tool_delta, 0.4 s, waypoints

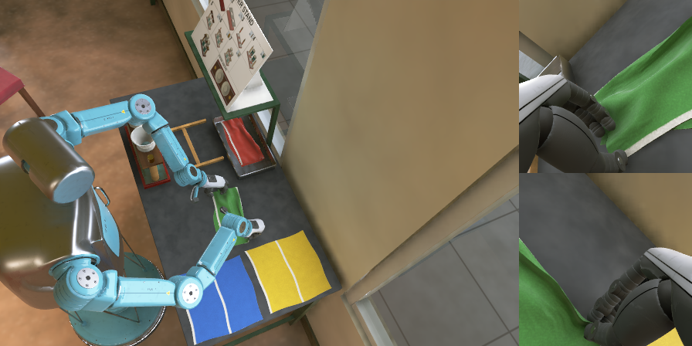R 120 1476 577, -9 100 -4, 92 10 38, 0, tips 14 28 123, 20 41 122, 4 41 122. L -22 1485 754, 3 100 2, -92 4 -39, 27, tips 16 -28 123, 21 -69 124, 4 -72 124. Base. Camera 1500, 9 86 50, 99 -10 0

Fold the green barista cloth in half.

R500500500t503525491i498487493m501497498 L500504499501500500473t502477493i499518496m500512498 B500500500
